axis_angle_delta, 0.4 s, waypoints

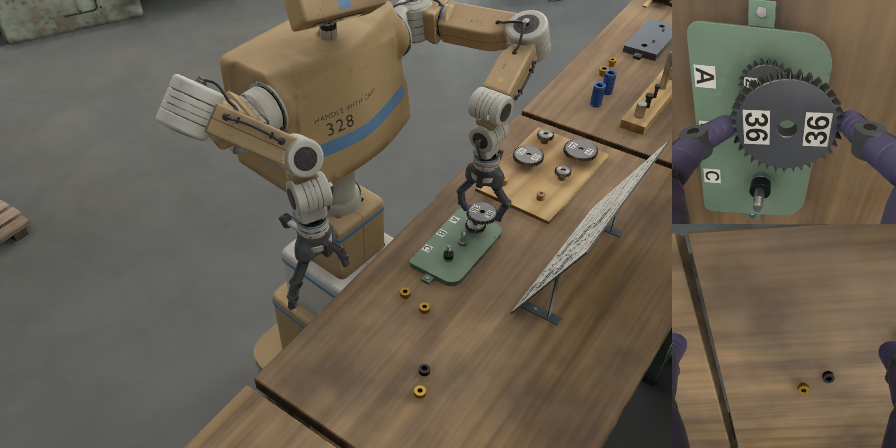R 316 -356 237, 0 0 -100, 0 100 0, 126, tips 0 -74 146, 0 74 147. L 353 151 93, 1 1 -100, 97 24 1, 68, tips 0 45 146, 0 -40 146. Base. Camera 1055 -968 1308, -54 49 -69, 71 70 -6

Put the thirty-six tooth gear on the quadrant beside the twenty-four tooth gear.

right position: 0.0 -0.1 -0.1; rotation: 1.00 0.01 -0.01 0.1
left position: -1.1 -5.2 -1.2; rotation: -0.12 -0.01 0.99 1.9; gripper: 5.3; thumb: 0.0 -2.5 -0.4; index: 0.0 3.5 -0.9
base: 0.0 0.0 0.0
